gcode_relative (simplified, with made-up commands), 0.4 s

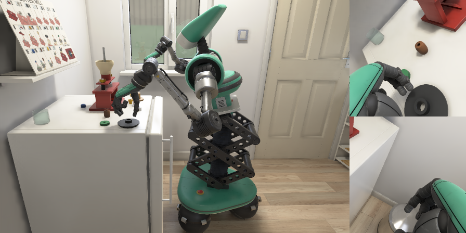R 459 -104 961, -2 15 -99, 98 20 1, 17, tips 15 24 124, 15 70 125, 7 43 74, -10 41 66, -21 39 60. L 384 523 903, 1 0 -100, -100 6 -1, 43, tips 15 -18 124, 23 -76 125, 6 -76 125, -10 -40 66, -21 -39 60. Base. Camera 56 1368 1219, 15 -93 -35, -99 -16 2

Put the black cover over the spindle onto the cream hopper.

T1 G91 G1 X0.0 Y0.0 Z0.0 A0.0 B0.0 C0.0 S16.9
T2 G91 G1 X0.4 Y-3.5 Z-13.5 A0.0 B0.0 C0.0 S38.5
T2 M100 (thumb) -0.1 -4.2 -1.0
T2 M100 (index) 0.0 1.2 0.0
T2 M100 (middle) 0.0 2.3 -0.7
